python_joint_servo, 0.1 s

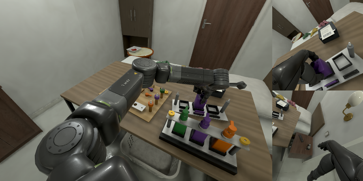R joints 14 119 16 121 107 -67 38, 365 -335 1190, 0 0 -100, 100 0 0, 96, tips 15 -12 123, 21 106 124, 4 106 125, -13 107 122, -28 104 102. L joints 93 32 -97 73 55 -80 87, 638 248 941, -1 0 -100, -77 -64 0, 42, tips 16 -20 124, 24 -76 125, 7 -77 125, -10 -43 56, -22 -42 51. Torso joints 294. Base. Head 54 37. Camera 63 69 1397, 44 65 -62, 81 -59 -3
right.servo_j([0.251, 2.072, 0.274, 2.118, 1.875, -1.172, 0.664])
right.gripper.move(0.096)
right.move_thumb(0.015, -0.012, 0.123)
right.move_index(0.021, 0.106, 0.124)
right.move_middle(0.004, 0.106, 0.125)
right.move_ring(-0.013, 0.107, 0.122)
right.move_little(-0.028, 0.104, 0.102)
left.servo_j([1.614, 0.550, -1.697, 1.283, 0.960, -1.395, 1.523])
left.gripper.move(0.042)
left.move_thumb(0.016, -0.020, 0.124)
left.move_index(0.024, -0.076, 0.125)
left.move_middle(0.007, -0.077, 0.125)
left.move_ring(-0.010, -0.043, 0.056)
left.move_little(-0.022, -0.042, 0.051)
torso.move(0.294)
base.move(0.000, 0.000, 0.000)
head.move(0.942, 0.647)

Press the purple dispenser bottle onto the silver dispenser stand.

right.servo_j([0.250, 2.073, 0.274, 2.117, 1.875, -1.171, 0.663])
left.servo_j([1.594, 0.548, -1.699, 1.277, 0.946, -1.381, 1.532])
left.gripper.move(0.027)
left.move_thumb(0.019, -0.058, 0.110)
left.move_index(0.022, -0.055, 0.120)
left.move_middle(0.005, -0.057, 0.119)
left.move_ring(-0.010, -0.043, 0.055)
left.move_little(-0.021, -0.041, 0.052)
